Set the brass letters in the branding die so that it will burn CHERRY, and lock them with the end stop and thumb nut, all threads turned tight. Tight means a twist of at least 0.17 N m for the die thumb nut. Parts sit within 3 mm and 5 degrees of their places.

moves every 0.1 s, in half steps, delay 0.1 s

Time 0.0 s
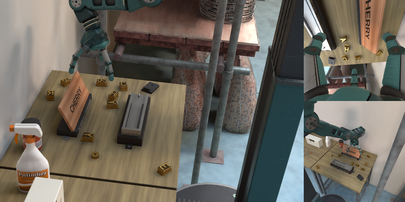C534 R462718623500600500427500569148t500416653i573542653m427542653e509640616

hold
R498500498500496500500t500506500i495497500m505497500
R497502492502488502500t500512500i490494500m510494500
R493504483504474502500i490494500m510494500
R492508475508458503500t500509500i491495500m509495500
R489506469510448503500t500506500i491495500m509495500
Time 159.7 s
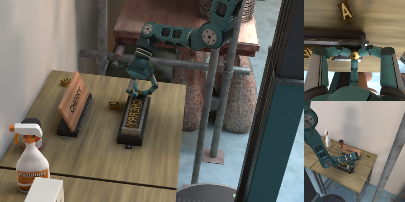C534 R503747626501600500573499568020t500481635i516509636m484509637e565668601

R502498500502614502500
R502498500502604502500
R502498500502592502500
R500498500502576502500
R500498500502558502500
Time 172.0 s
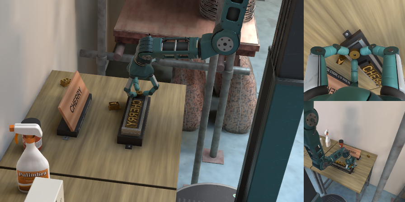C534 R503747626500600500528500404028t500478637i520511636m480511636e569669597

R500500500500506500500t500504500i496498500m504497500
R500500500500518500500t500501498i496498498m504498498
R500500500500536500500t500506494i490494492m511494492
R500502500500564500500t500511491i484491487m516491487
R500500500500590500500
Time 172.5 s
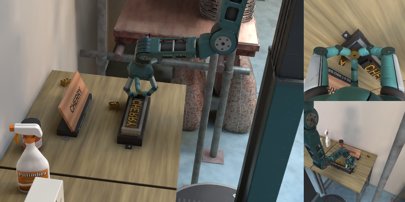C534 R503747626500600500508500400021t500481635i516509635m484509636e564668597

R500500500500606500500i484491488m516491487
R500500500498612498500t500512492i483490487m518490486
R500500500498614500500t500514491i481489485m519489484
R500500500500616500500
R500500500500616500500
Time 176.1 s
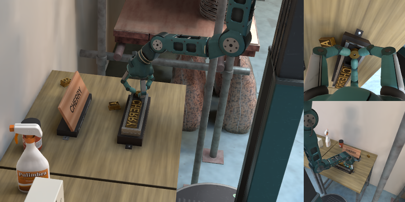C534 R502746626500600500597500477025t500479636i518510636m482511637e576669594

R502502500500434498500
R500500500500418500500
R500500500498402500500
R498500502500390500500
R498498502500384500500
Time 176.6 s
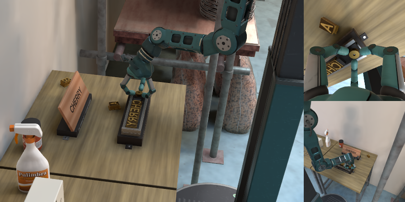C534 R503747626500600500588500547031t500476636i521512636m479512637e568669599

R498500502500382500500
R500500502500384500500
R500500500498384498500
R500500500500384498500
R500500500500382498500
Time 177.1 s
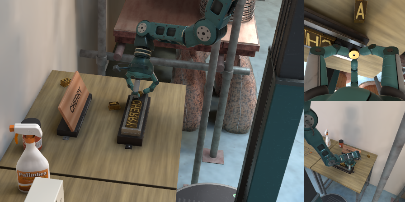C534 R503747627499600500501500600031t500476636i521512636m479512637e552665610

R500500500500382498500
R500500498500384498500
R500500498500384500500
R498498498500384500500
R498498500500382498500
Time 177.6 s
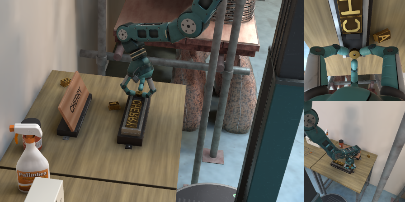C534 R503747627499600500412499548032t500476636i521512636m479512637e542662609

R500500500500384498500
R500500498500384500500
R500500498500384500500
R502500500502384500500
R502500500502382500500
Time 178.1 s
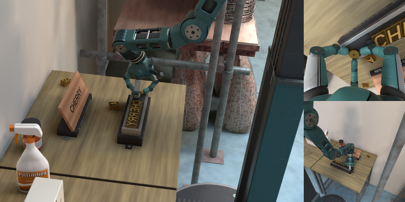C534 R502747626500600500416500445032t500476636i521512636m479512637e549665601

R502500498500384500500
R502500498500384500500
R502500500500388500500
R500500500500398502500
R500500500500422502500
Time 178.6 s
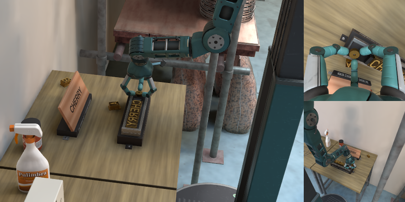C534 R503746626501600500506500400032t500476636i521512636m479512637e567669597

R502500500502448502500
R500500500502474500500
R500502500500492500500
hold
hold
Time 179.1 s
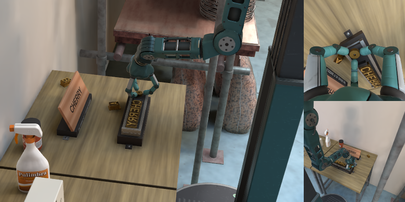C534 R502746627500600500539500408032t500476636i521512636m479512637e571669596

R502502500500502500500t500504500i498499500m503498500
R502502500500504500500t500506500i496498500m505497500
hold
R498500498500506500500t500504500i496498500m505497500
R500500498500520500500t500501498i497498498m504498497
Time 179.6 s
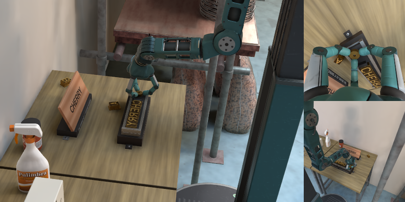C534 R503747627500600500537500407023t500481637i517510636m482510637e570669596

R500500500498538500500t500506495i490494493m511494492
R500502500498568500500t500511491i485491487m516491486
R500500500500594500500i485491489m516491488
R500500500500610500500t500511493i485491488m516491487
R498500500500618498500t500513492i483490487m518490486
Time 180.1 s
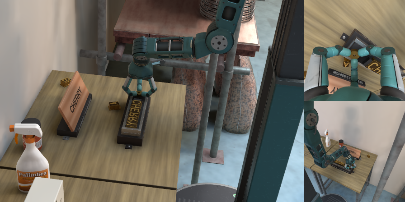C534 R503747626499600500480500402021t500481635i516509635m484509636e559668598

R498500500500620498500t500514491i482489485m519489484
R498500500500620500500m520488483
R498500500500622500500m519489484
R498500500500622500500t500513491i483490486m518489484
R498500500500622500500t500512492i484490487m517490486
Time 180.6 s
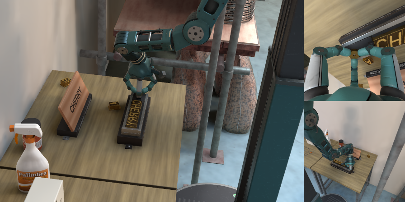C534 R503747626500600499403500474020t500481636i516509636m484509636e543663605

R500500502502622500500t500511492i485491487m516490486
R500500502502622498500t500509494i487492490m514491489
R500500502500620500500t500510493i486491489m515491488
R500500502500620500500
R500500502500622500500i486491489
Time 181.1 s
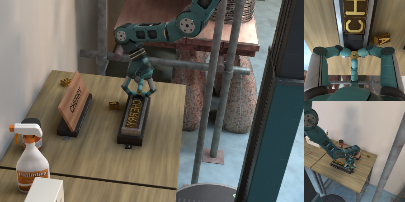C534 R503747626500600500434500575020t500481636i516509636m484509636e545663611

R500500502500620500500i486491489
R500500502502622500500
R500500502502622500500
R500500502502620502500t500508495i488492491m513492490
R500500500502620502500t500509494i487492490m514491488
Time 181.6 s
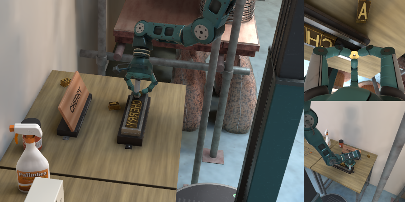C534 R503747626501600499538500593020t500481636i516509636m484509636e561668605

R500500500502620500500i487492490m514491488
R502500500500618500500i487492490m514491488
R502500500500608500500i487491489m515491488
R500500500502582500500
R498500498502556502500t500511493i487491490m515490487
